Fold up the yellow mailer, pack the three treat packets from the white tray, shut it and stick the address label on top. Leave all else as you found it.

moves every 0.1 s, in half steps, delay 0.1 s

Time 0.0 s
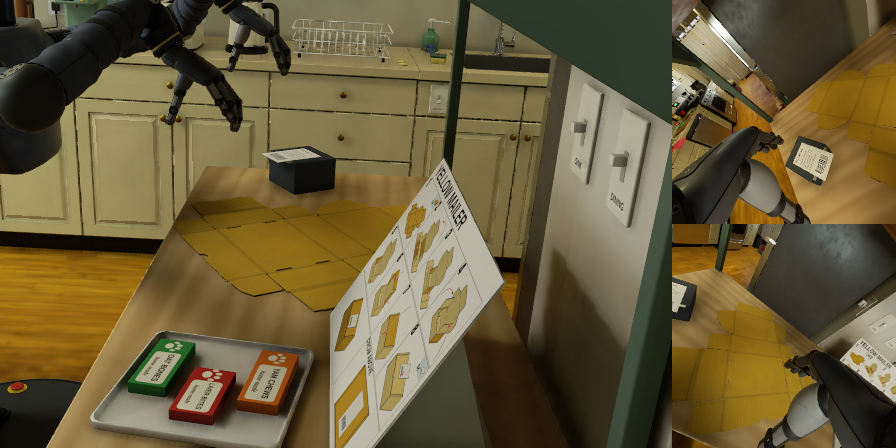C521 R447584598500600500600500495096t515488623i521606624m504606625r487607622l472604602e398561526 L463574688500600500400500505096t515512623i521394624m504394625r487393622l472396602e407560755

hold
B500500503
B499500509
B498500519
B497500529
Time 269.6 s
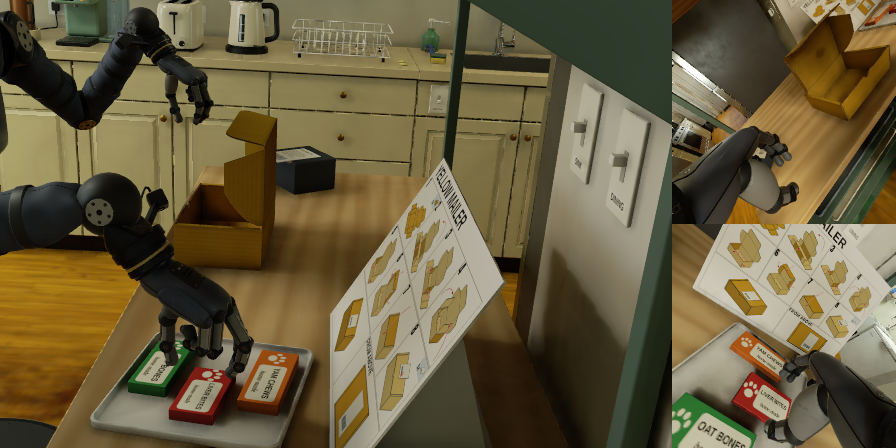C521 R467625463500600500599500484061t515509624i524585626m506585626r490540566l479539559e365592470 L427601673508600497407509535030t515476624i524430625m506430625r490460566l479461560e356610718

R501504502
R501528504500502500500
R502552506500504500500
R501554504
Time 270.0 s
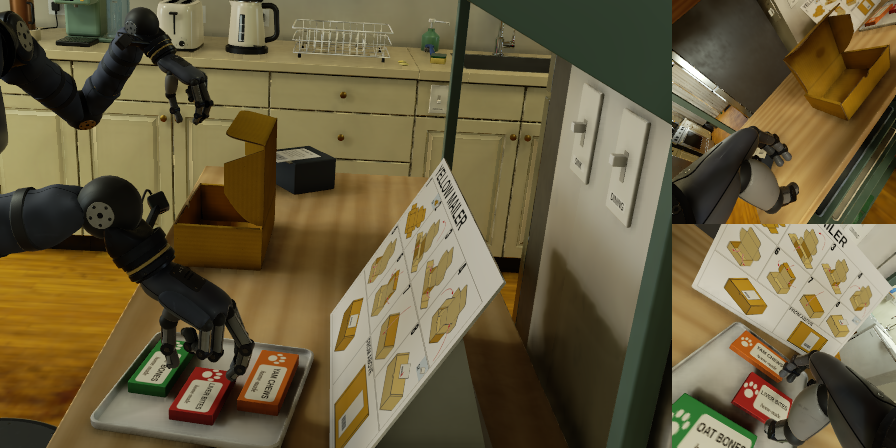C521 R467629464500600500599500484061t515509624i524585626m506585626r490540566l479539559e365594471 L427601673508600497407509535030t515476624i524430625m506430625r490460566l479461560e356610718

R500542500
R499524498
Rm500503500
Rm500504500
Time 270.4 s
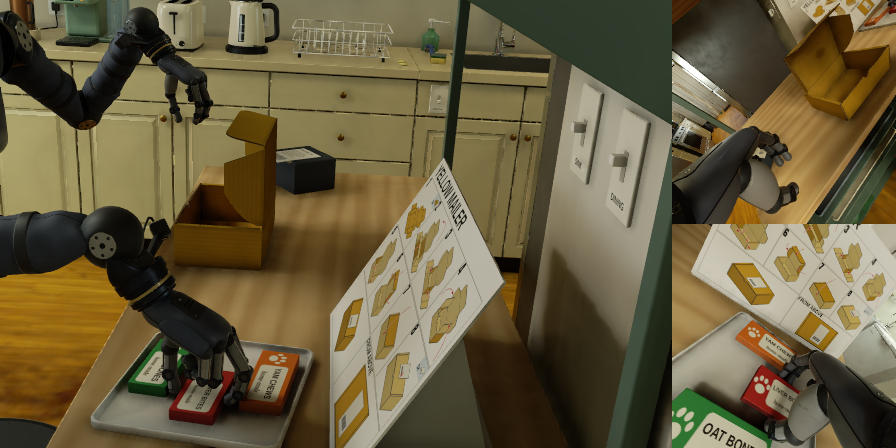C521 R467636464501600500598499483060t515509624i524585626m506582625r490540566l479539559e364596471 L427600673508600497407509535030t515476624i524430625m506430625r490460566l479461560e356610718

hold
Rm500505501
Rt500505501i500497500m500498501
Rt500506501i500496500m500496501
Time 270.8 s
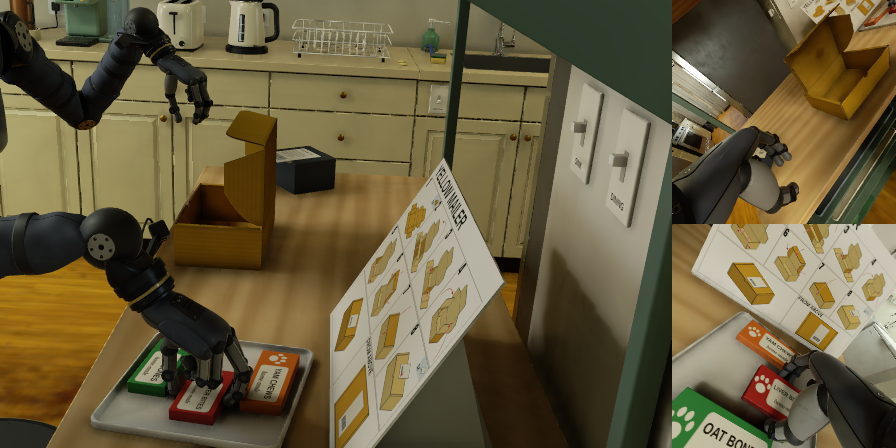C521 R467636464501600499598499483060t515509624i524585626m506582625r490540566l479539559e364596471 L427600673508600497407509535030t515476624i524430625m506430625r490460566l479461560e356610718

Rt500505500
R500508500t500499500i500496500m500495500
Ri500495500m500501500
Ri500495500
Ri500498500m500501500
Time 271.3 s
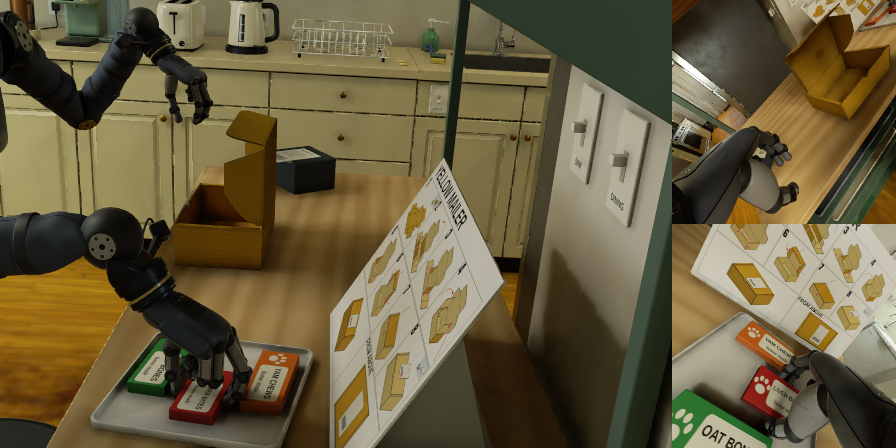C521 R468636464501600499598499483054t515510625i524579626m506580625r490540566l479539559e364596471 L427600673508600497407509535030t515476624i524430625m506430625r490460566l479461560e356610718

Rt500506499i499498499m500497499
Rt500512499i499496499m500494499r500501498l500500498
Rt501516498i499493499m500492499r500500497l501500497
R500502500
R500480500i499491499m500491499r500500497l501501498
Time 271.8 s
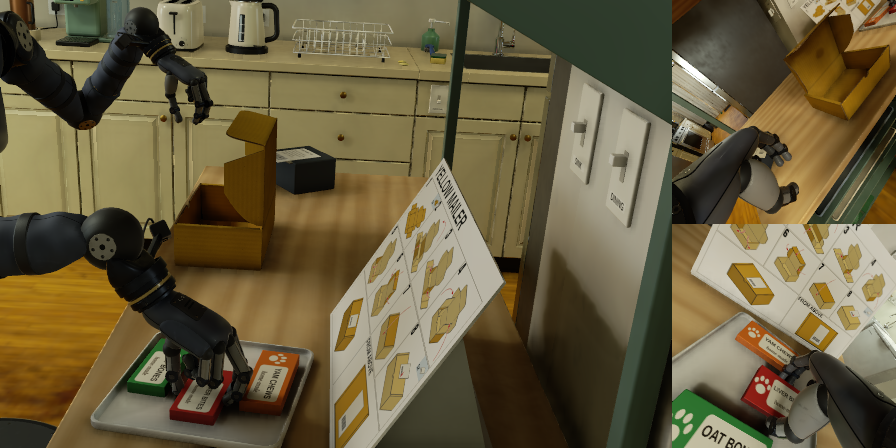C521 R468636464501600499598499483050t515513624i524578625m506579625r490540563l479539557e364596471 L427601673508600497407509535030t515476624i524430625m506430625r490460566l479461560e356610718

R500450500r500500497l501500498
R498416501l500500498
R494404509t501515498r500500497l500500498
R482426531500496500500
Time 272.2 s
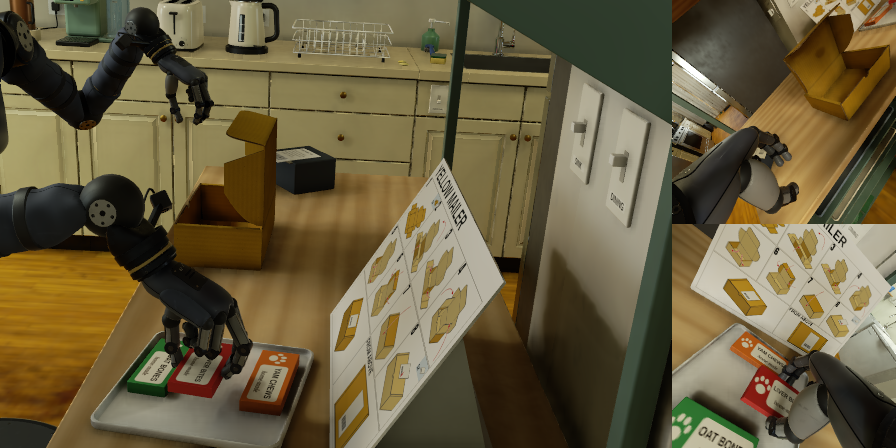C521 R467621465500600500599500483050t515513624i523577625m506577625r490540560l479540554e366591470 L427600673508600497407509535030t515476624i524430625m506430625r490460566l479461560e356610718

R470460556500492500500i500492499r500501497l500501498
R453478584501492502500
R442480611501492502500e462486482
R434482635501492502500t500515498r500501499l500501499
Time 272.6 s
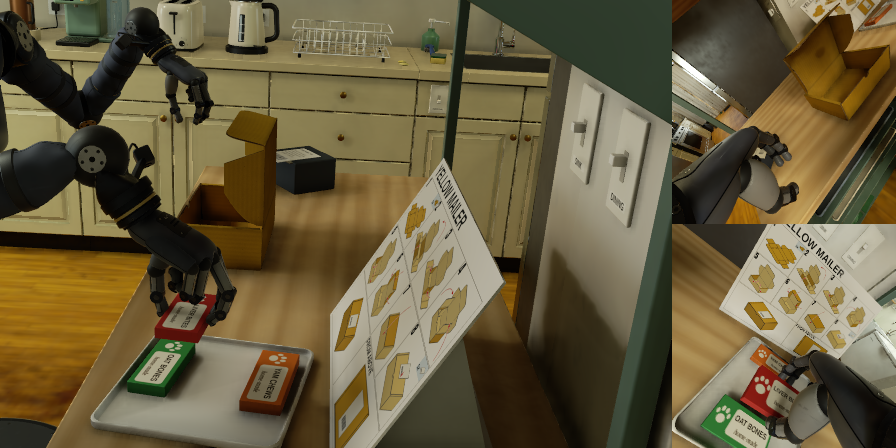C521 R458614482500600499599500488050t515513624i524577625m506577625r490541557l478541552e359588466 L427600673508600497407508535030t515476624i524430625m506430625r490460566l479461560e356610718

R433488651501492502500
R439492657501494502500
R447494658501494502500r499501499l500501499
R463496653501492502500
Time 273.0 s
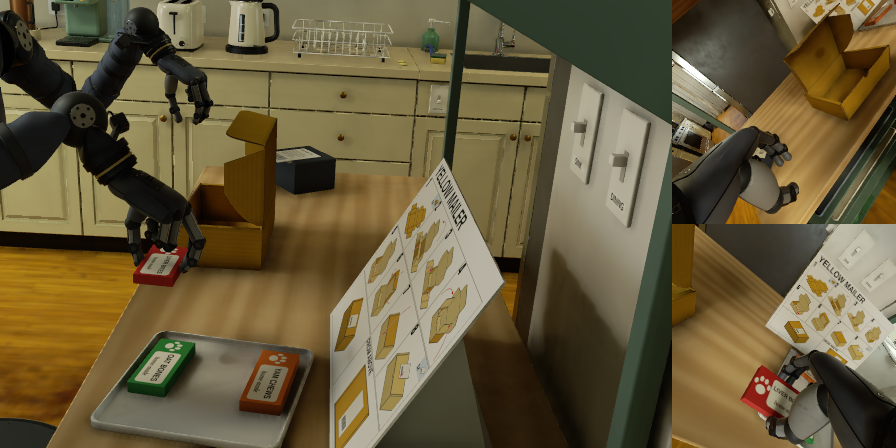C521 R444612516500600499600500493050t515513624i524577625m506577625r490542557l478542551e362592469 L427600673508600497407509535030t515476624i524430625m506430625r490460566l479461560e356610718

R477498645501492502500
R491498638
R501498634
R506500631
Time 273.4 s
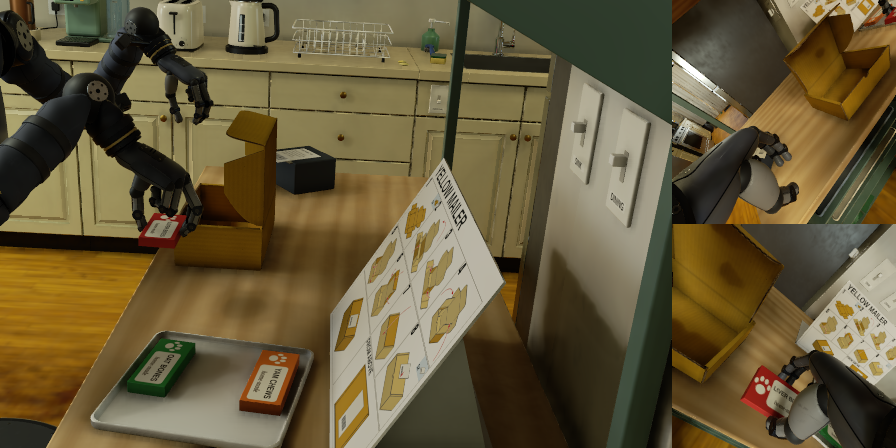C521 R441611546499600499600501497050t515513624i524577625m506577625r490542556l478542551e382602486 L427600673508600497407509535030t515476624i524430625m506430625r490460566l479461560e356610718

R506500631e585512597
R507500633502498499500e581480585
R510500630e577462583
R521502625e567472597
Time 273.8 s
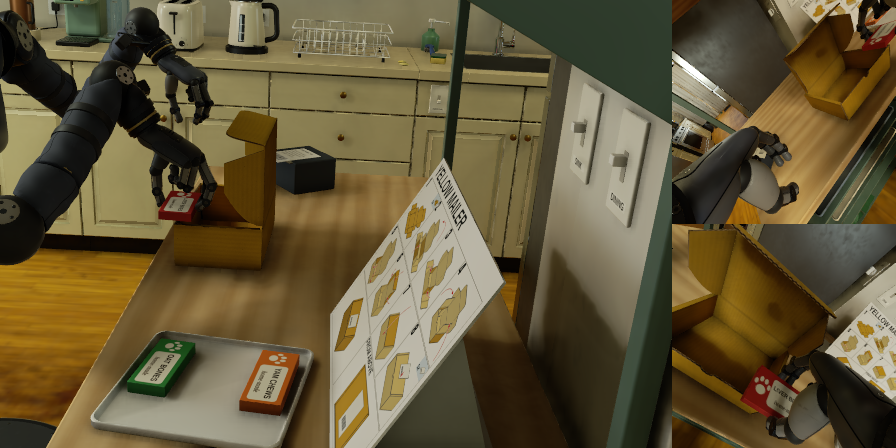C521 R443611575500600500600500497050t515513624i524577625m506577625r490542556l478542551e400599506 L427601673508600497407509535030t515476624i524430625m506430625r490460566l479461560e356610718

R529502615e550488599
R519502572
R507500524
hold
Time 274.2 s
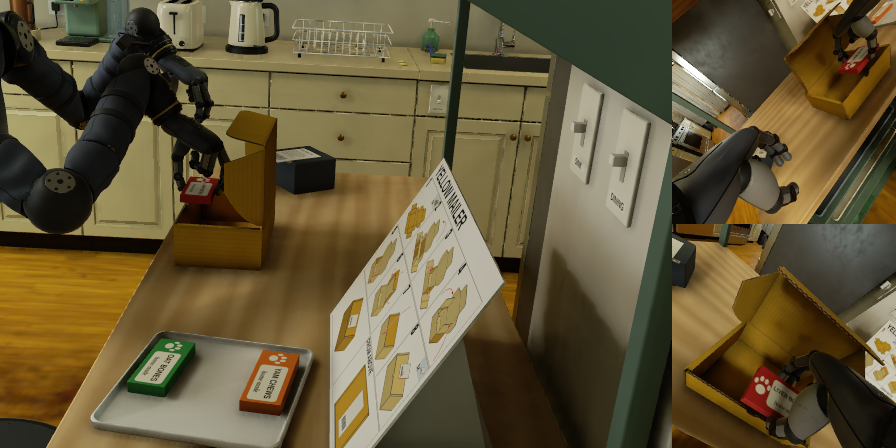C521 R447612592499600499600501497050t515513624i524577625m506577625r490542556l478542551e407597520 L427601674508600497407509535030t515476624i524430625m506430625r490460566l479461560e356610718

hold
Rt502515498r500501500
hold
hold
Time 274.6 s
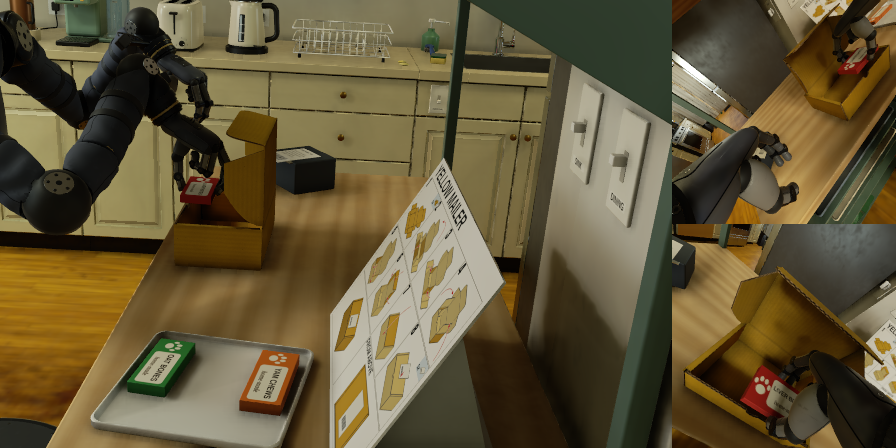C521 R447612591500600500600500497050t515513624i524577625m506577625r490542556l478542551e407597520 L427601673508600497407509535030t515476624i524430625m506430625r490460566l479461560e356610718

hold
hold
R530520516
R559542530
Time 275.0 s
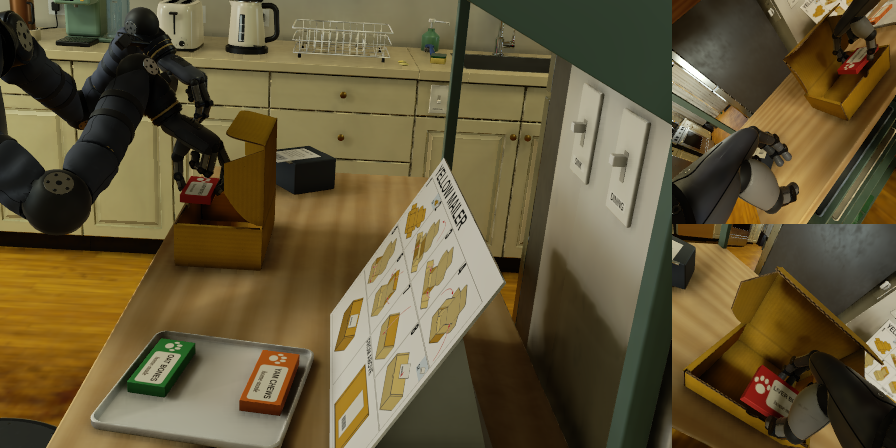C521 R449613592500600500600500497050t516512624i524577625m506577625r490543556l478542551e407598521 L427600673508600497407509535030t515476624i524430625m506430625r490460566l479461560e356610718

R554562524
R534576508499500498500
R516576499
R508568497e484524491
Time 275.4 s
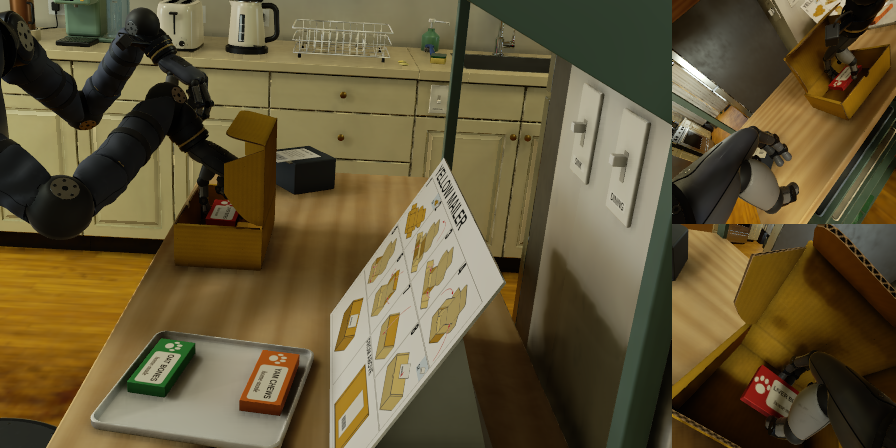C521 R458626596500600499600500497050t516512624i524577625m506577625r490543556l478542551e406601524 L427601673508600497407509535030t515476624i524430625m506430625r490460566l479461560e356610718

R503554498
R500538500
R500520500t500515498
hold
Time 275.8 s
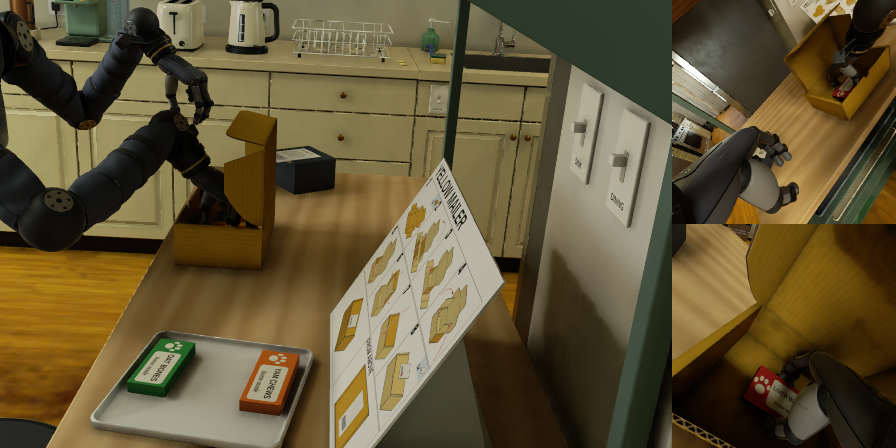C521 R459637595500600500600500497050t516512624i524577625m506577625r490543556l478542551e403605523 L427601673508600497407509535030t515476624i524430625m506430625r490460566l479461560e356610718

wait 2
Rt500512499i499495499m500495499
Rt500504500i500498500m500498500
Rt500499500i500501500m500501500
Rt500498500i500502500m500502500
Rt500497500i500504500m500504500
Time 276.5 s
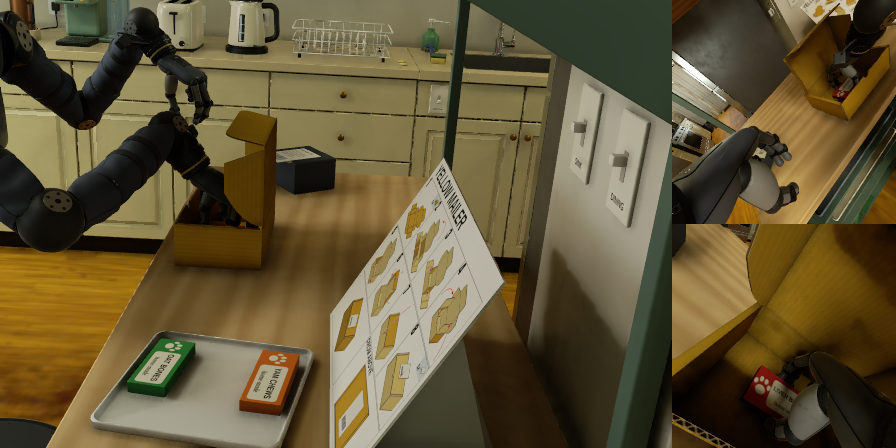C521 R459637595500600500600500497054t516510624i524578625m506578625r490543556l478542551e403606523 L427601673508600497407509535030t515476624i524430625m506430625r490460566l479461560e356610718

Rt500496500i500504500m500504500
Ri500507500m500506500r500499502l501498503
Rt499500500i500507500r500498506l501497504
Rr500499504l500498504
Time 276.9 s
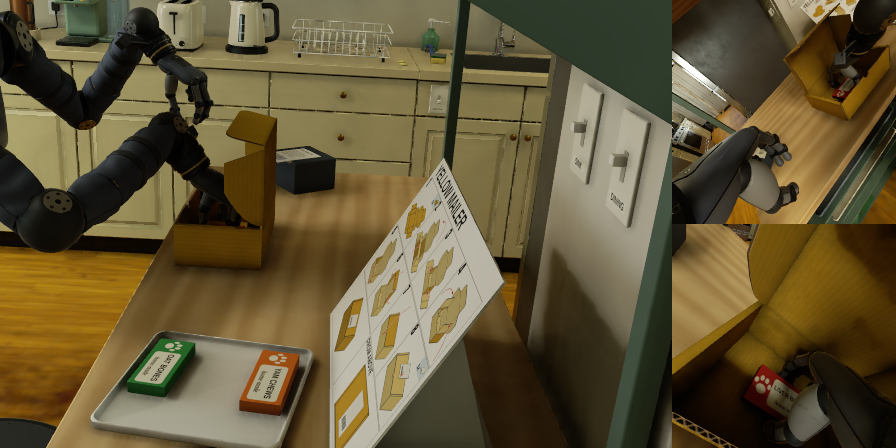C521 R459637595500600500600500497063t516507624i524585625m506584625r490542559l478540553e403606523 L427601673508600497407509535030t515476624i524430625m506430625r490460566l479461560e356610718

Ri500501500l501498503
Rt500501500i500499500r500500502l501498503
Rl501499503
R500496500i500499500m500501501r500500502
R498476501r500500502
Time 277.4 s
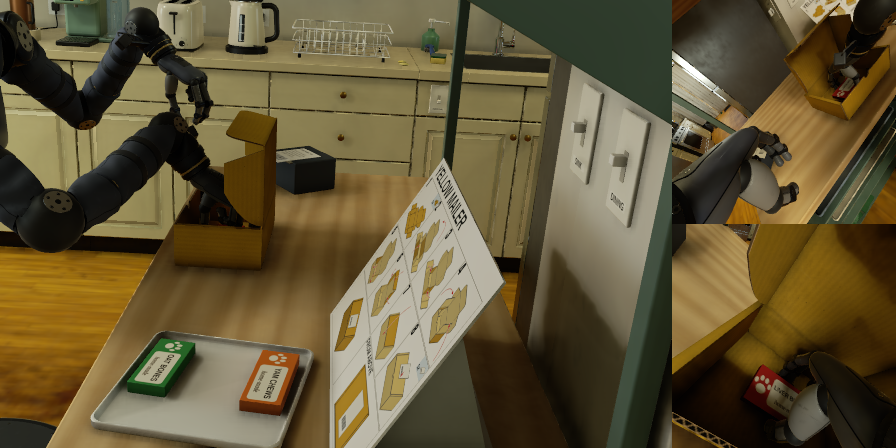C521 R459637595500600500600500497062t515508624i524586625m506585625r490541563l479538558e403606523 L427601673508600497407509535030t515476624i524430625m506430625r490460566l479461560e356610718

R497450502r500500502l500500501
R494428502r500500502
R484416498501500502500l500501501
R455414487r500499501e514468488
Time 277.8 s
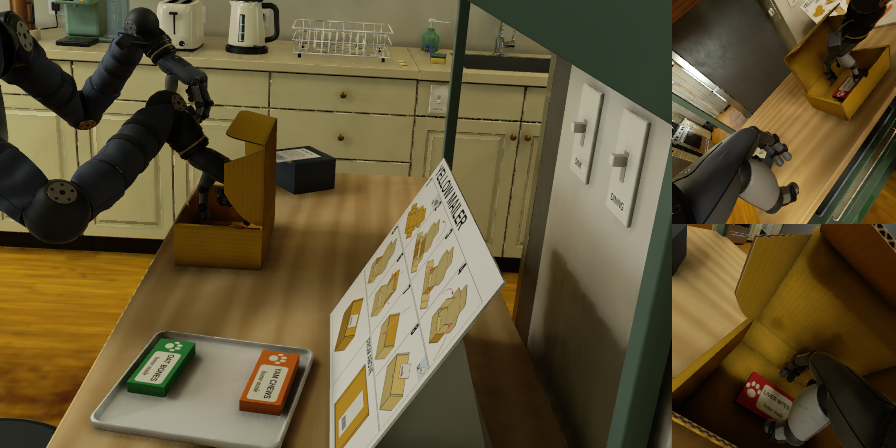C521 R457623595500600500600500497062t515508624i524585625m506585626r490541565l478538559e406601524 L427601673508600497407509535030t515476624i524430625m506430625r490460566l479461560e356610718

R429424466m500500499r500499501
R434452426
R452482392e466480392
R472496372e450472372
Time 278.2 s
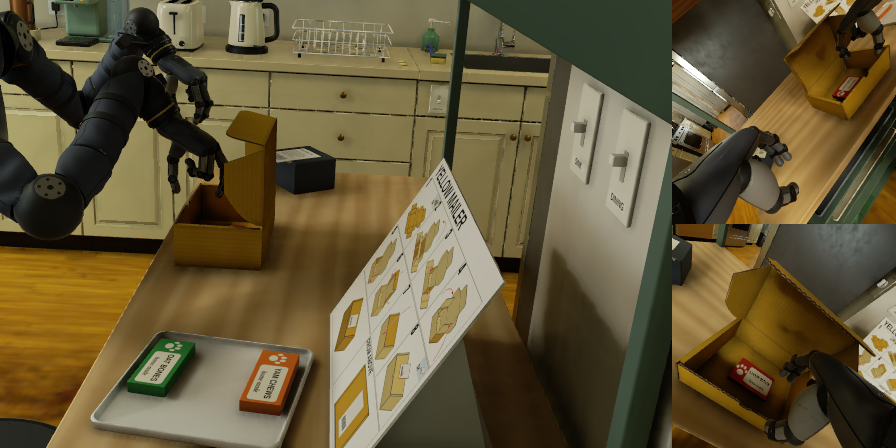C521 R444612581500600500600500498062t515508624i524585625m506585625r490540566l478539559e403597509 L427601673508600496407509535030t515476624i524430625m506430625r490460566l479461560e356610718

R486500367e434480376
R491502369e419482383
R493500370
R493500370
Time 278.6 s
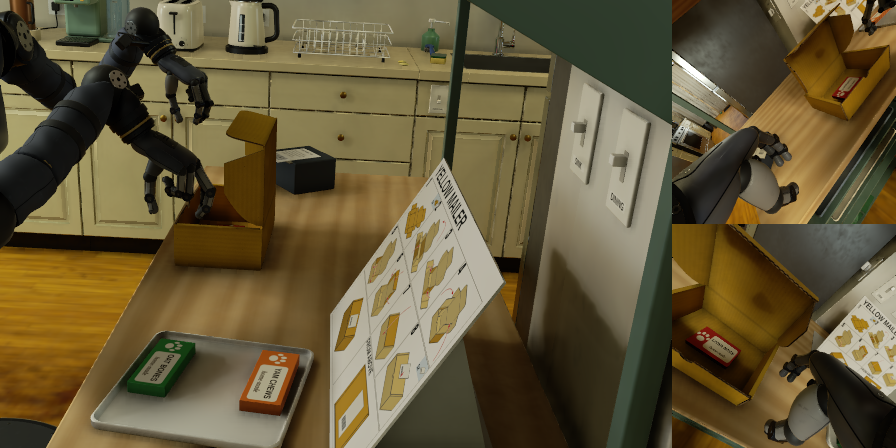C521 R441611552500600500600500497062t515508624i524585625m506585625r490540566l478539559e386592483 L427601673508600497407509535030t515476624i524430625m506430625r490460566l479461560e356610718

R496500368
R502500364498504501500e398464426
R510502356500508500500
R520504347500508500500
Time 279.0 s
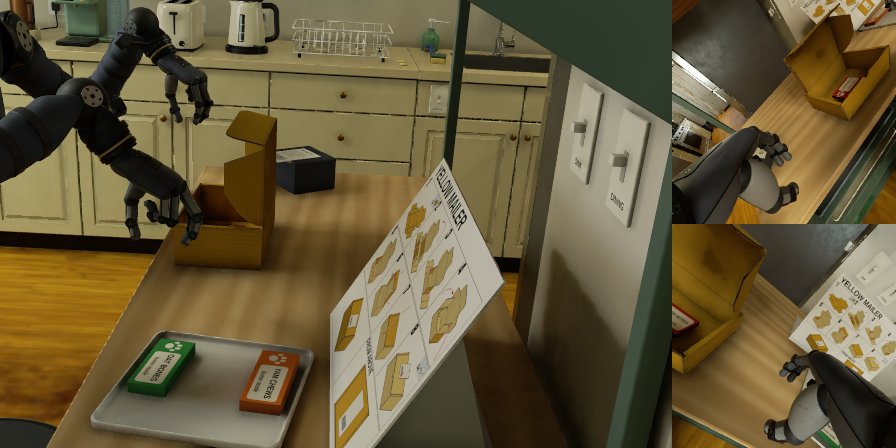C521 R442612522499600500600501495062t515508624i524585625m506585625r490540566l478539559e363583466 L427601673508600497407509535030t515476624i524430625m506430625r490460566l479461560e356610718

R529506339500510500500
R534508345500510500500
R533512362499510498500
R528516397499510498500
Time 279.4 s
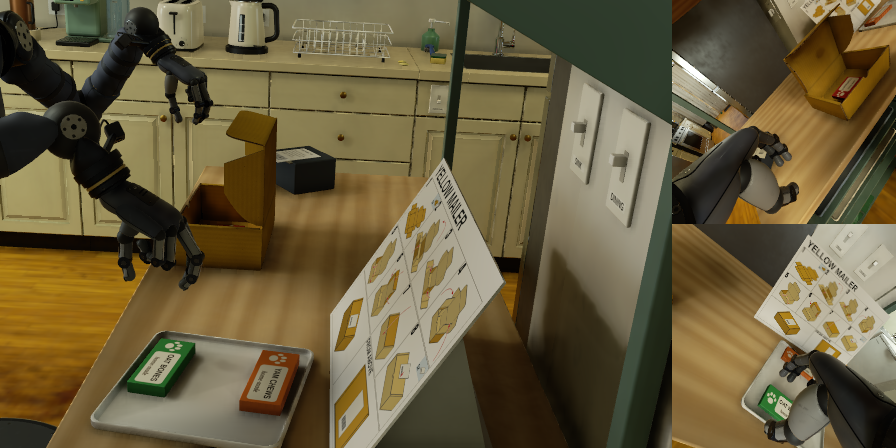C521 R449613489499600500599501488062t515508624i524585625m506585625r490540566l478539559e351575461 L427600673508600497407509535030t515476624i524430625m506430625r490460566l479461560e356610718

R519524432497510499500
R511550466
R503572491500502500500
R499552503
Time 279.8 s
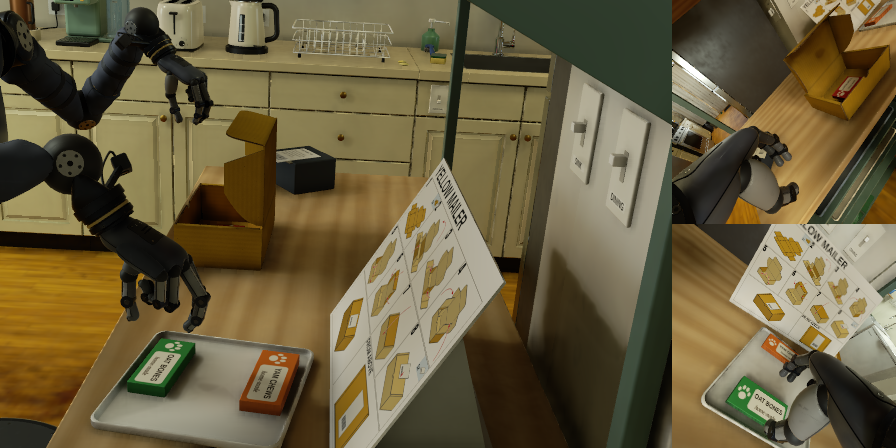C521 R452624479499600500599501484062t515508624i524585625m506585625r490540566l478539559e350577461 L427601673508600497407509535030t515476624i524430625m506430625r490460566l479461560e356610718

R498518501
hold
hold
hold
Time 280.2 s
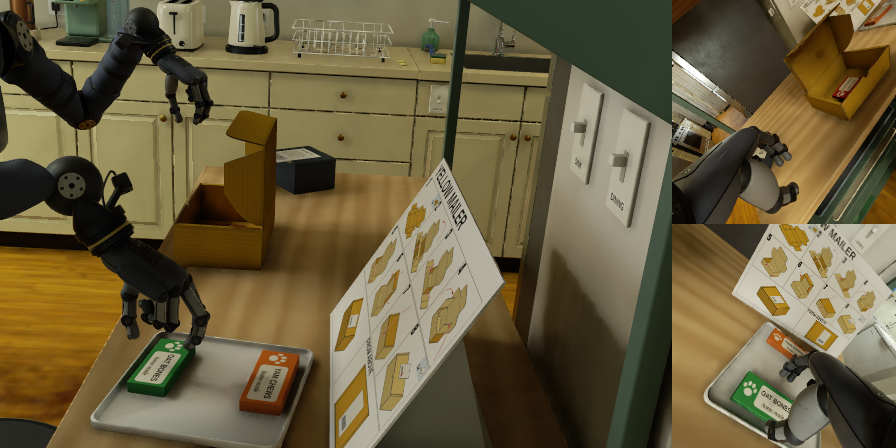C521 R452626479499600500599501483062t515508624i524585625m506585625r490540566l478539559e350577461 L427601673508600497407509535030t515476624i524430625m506430625r490460566l479461560e356610718

hold
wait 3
R502524499499502498500t500503500i500499500m500499500
R503546498499504498500t500508500i500496500m500497500r500500499l501500499
R503548498t500503500i500499500m500499500r501500500l501500500
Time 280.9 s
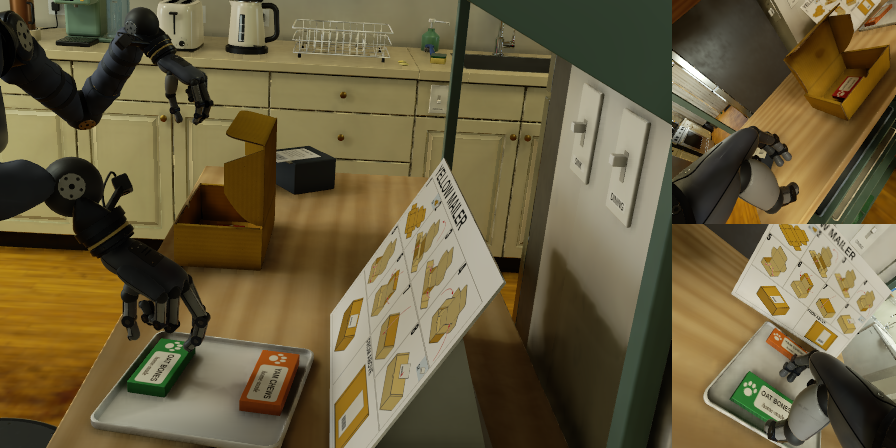C521 R452628479500600500598500483062t515509624i524585625m506585625r490540566l478539559e350578461 L427601673508600497407509535030t515476624i524430625m506430625r490460566l479461560e356610718

R502536499t500507500i500496500m500496500r500500499l500500499
R500520500t500498500i500499500m500499500r500500501l500500501
Rt500498500
Rt500496500i500501500
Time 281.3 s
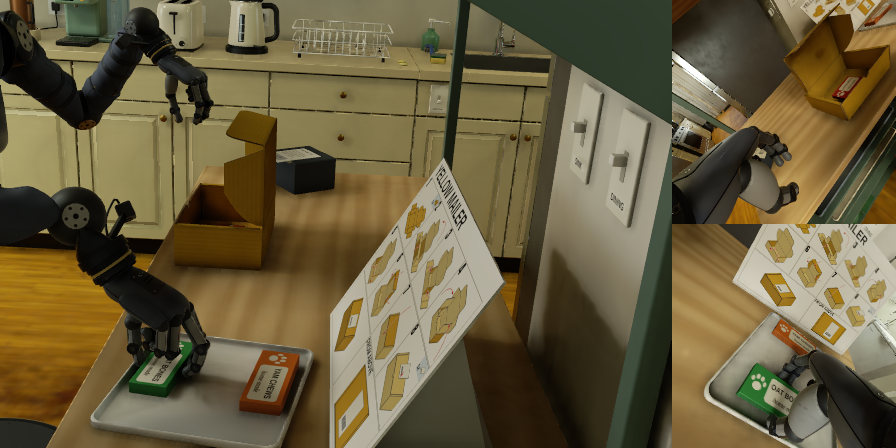C521 R452636479500600500598500482053t515514624i524582625m506582625r490540565l479539559e351581462 L427601673508600497407509535030t515476624i524430625m506430625r490460566l479461560e356610718

Rt500498500
Rt500504500i500496500m500496500
R499502503t500505500i500495500m500495500
R499498503i500495500
R499476503t500499500i500495500m500495500
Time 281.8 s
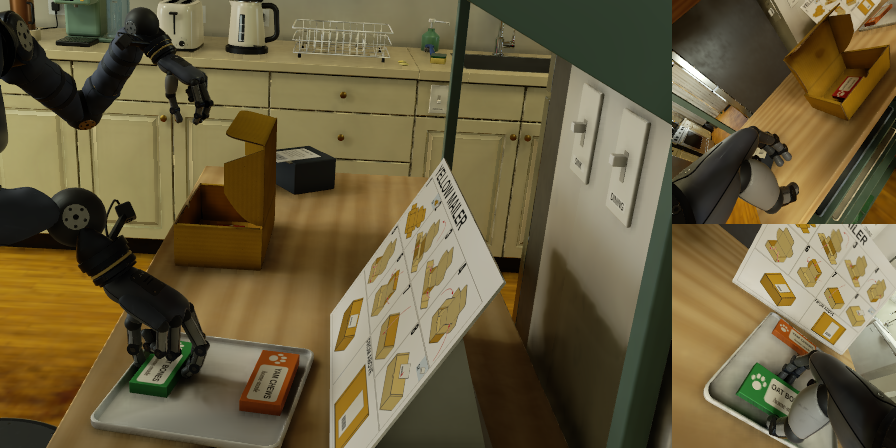C521 R452636479500600500598500482049t515515624i524578625m506579625r490540566l479539560e351581462 L427601673508600497407509535030t515476624i524430625m506430625r490460566l479461560e356610718

R500448500t500502500i500499500m500499500
R497420502500498500500t501509499i499497499m500498499r500500498l500500498
R492406510500496500500t501516498i499496499m500497499r500500497
R484426537500494500500t501515498i499494499m500495499l501500497
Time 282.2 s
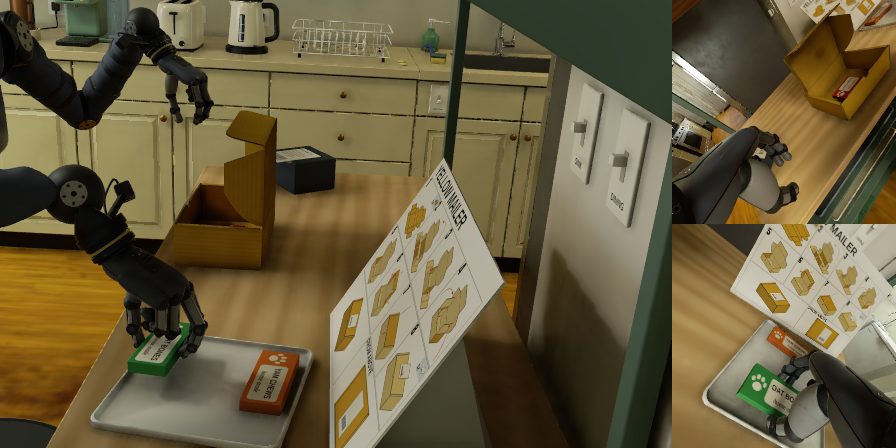C521 R452623480500600500598500483047t515516624i524577625m506578625r490540565l479539559e350576461 L427601673508600497407509535030t515476624i524430625m506430625r490460566l479461560e356610718

R476454569501492502500t501514498i500492499m500493499r500500497l501501497
R471474604501490502500m500492499r500500497
R470478631500488500500r500500497l500500498e530514509
R469484648500490500500t501514498r500500497l500500498
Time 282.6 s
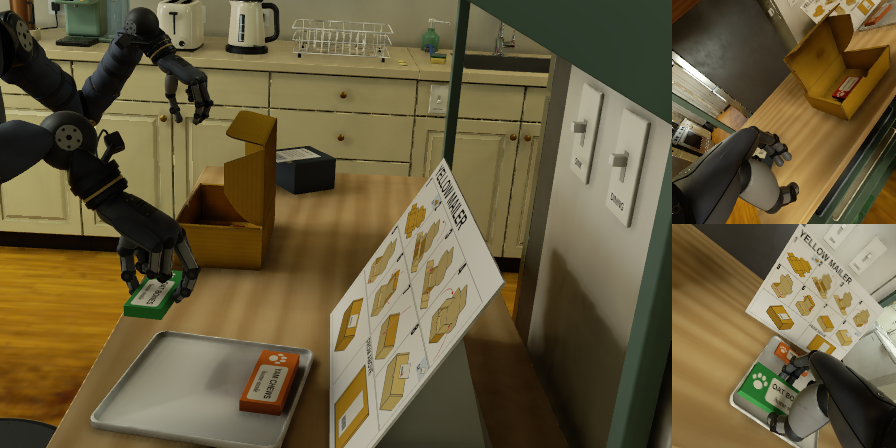C521 R446614498500600500599500489045t515517624i524577625m507577625r490540562l479540556e353577462 L427600673508600497407509535030t515476624i524430625m506430625r490460566l479461560e356610718

R474488655501490502500
R482492649501490502500r500501497l500501498
R493494640500492500500
R500498633r500501498l500501498
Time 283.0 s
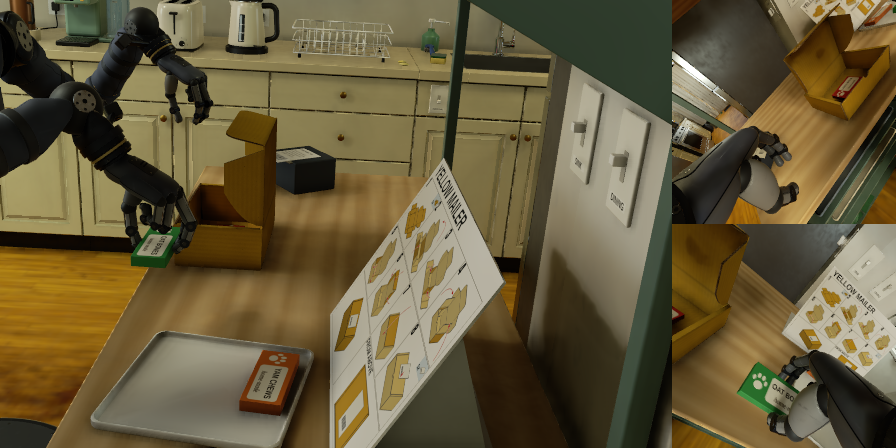C521 R441611526500600500600500496045t515517624i524577625m507577625r490540559l479540554e366585468 L427600673508600497407509535030t515476624i524430625m506430625r490460566l479461560e356610718

R502500629501498502500
R502500626r499501499l500501498
R504500625e587518598
R507500625e579510604
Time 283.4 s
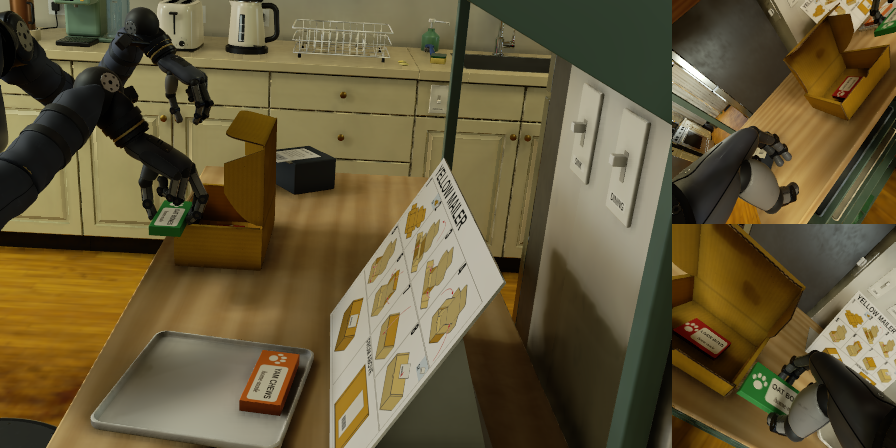C521 R441611555499600500600501498045t515517624i524577625m507577625r490541557l478541552e388595487 L427601673508600497407509535030t515476624i524430625m506430625r490460566l479461560e356610718

R510500623r500501499e570506607
R521502621e559502610
R527502612e547496603
R520502569
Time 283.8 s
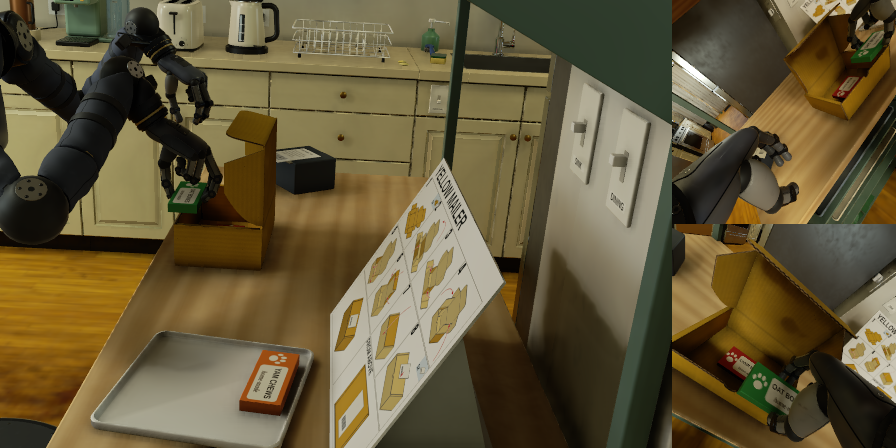C521 R445611585499600500600501498045t515517624i524577625m507577625r490542556l478542551e406596516 L427601673508600497407509535030t515476624i524430625m506430625r490460566l479461560e356610718

R507500522
hold
hold
hold
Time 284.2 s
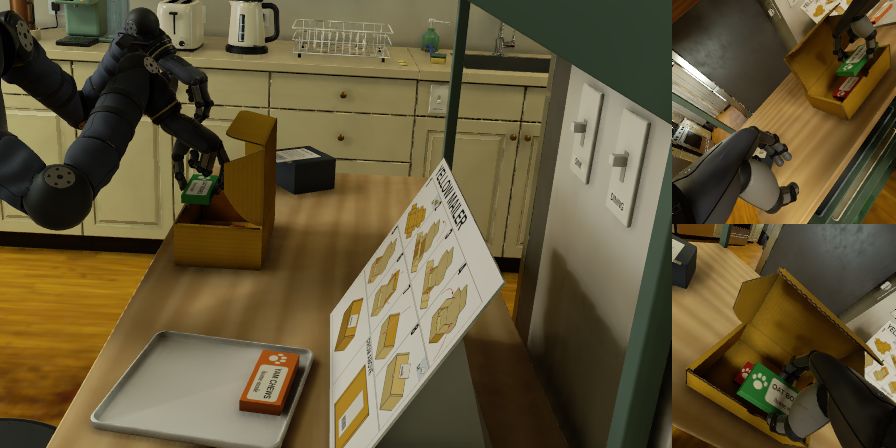C521 R446612591499600500600501498045t515517624i524577625m507577625r490542556l478542551e407595519 L427600673508600497407509535030t515476624i524430625m506430625r490460566l479461560e356610718

hold
R528516520
R554534534
R553554525
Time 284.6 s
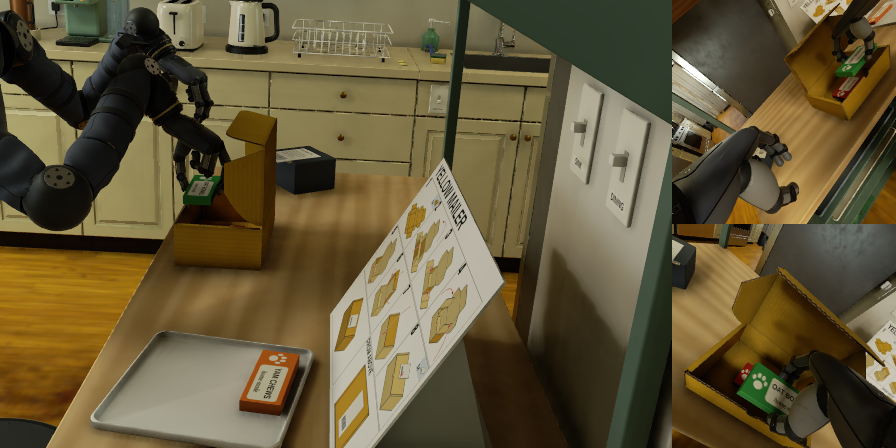C521 R450614594499600500600501498045t515517624i524577625m507577625r490542556l478542551e408596522 L427600673508600497407509535030t515476624i524430625m506430625r490460566l479461560e356610718

R539566508
R522568500
R511562498501500497500
R503548498
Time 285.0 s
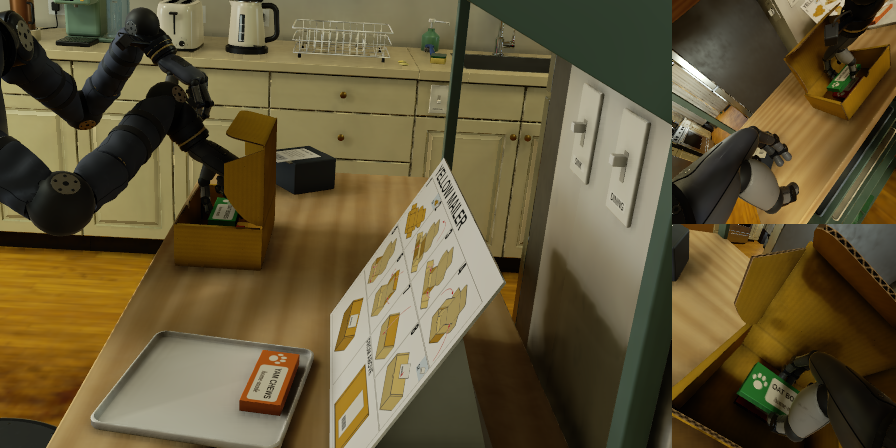C521 R458626596499600500600501498045t515517624i524577625m507577625r490542556l478542551e406600523 L427601673508600497407509535030t515476624i524430625m506430625r490460566l479461560e356610718

R502532499
R502516499e498500494
hold
hold
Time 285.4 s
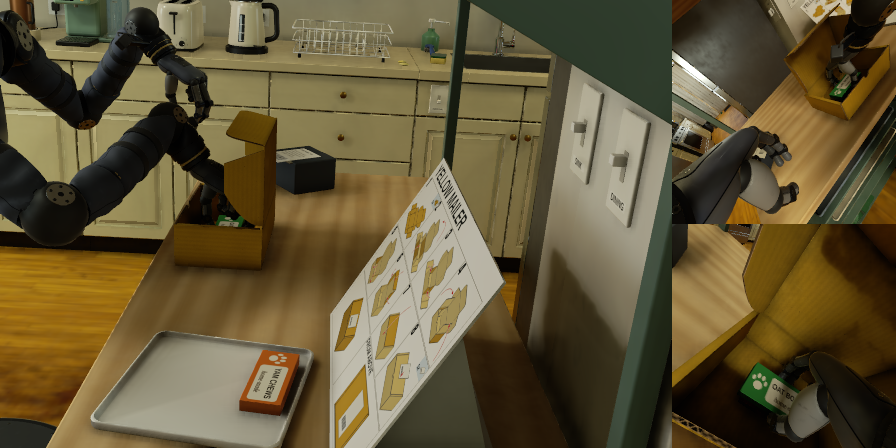C521 R458633596500600500600500498045t515517624i524577625m507577625r490542556l478542551e404602522 L427600673508600497407509535030t515476624i524430625m506430625r490460566l479461560e356610718

hold
R500500500500500500500
hold
hold
hold
